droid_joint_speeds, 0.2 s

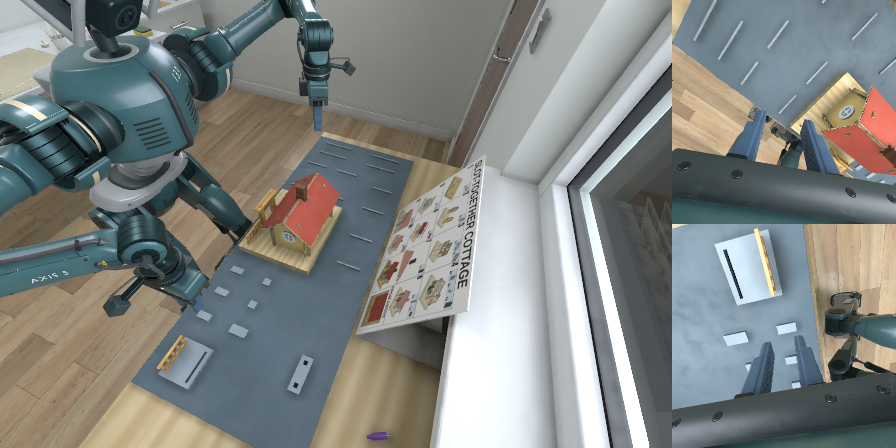R joints 109 74 -112 124 92 -84 -42, 362 -311 101, 0 1 -100, -100 -1 0, 25. L joints 131 51 -117 112 -65 87 83, 404 223 230, 1 -1 -100, 47 -88 2, 42. Torso joints 297. Base. Camera 710 -463 679, -21 62 -76, 93 37 5

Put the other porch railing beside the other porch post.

[-0.03, 0.47, 0.07, -0.32, -0.07, -0.16, -0.75, 0.77, 0.00, 0.00, 0.00, 0.00, 0.00, 0.00, 0.00, 0.62, 0.000, 0.000, 0.000, 0.00]
